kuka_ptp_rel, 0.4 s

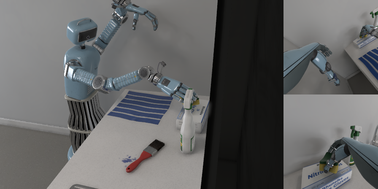R joints 86 45 -19 41 25 -47 64, 889 -360 143, 55 36 -75, 71 -67 20, 68, tips 16 43 128, 25 126 127, 6 129 127, -11 132 122, -28 125 106. L joints 146 45 -71 70 86 -98 56, 564 -11 383, 0 0 -100, -100 0 0, 108, tips 16 -23 126, 25 -155 127, 6 -155 127, -11 -156 122, -28 -156 103. Torso joints 252. Camera 1051 -1419 758, -32 81 -49, 95 32 -8

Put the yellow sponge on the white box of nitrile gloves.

R: PTP_REL {A1 4.99, A2 -3.34, A3 -0.25, A4 -10.71, A5 2.49, A6 5.76, A7 -6.04}
R: GRIP(65.9)
L: PTP_REL {A1 -0.01, A2 -0.05, A3 0.01, A4 -0.05, A5 -0.01, A6 0.02, A7 -0.02}
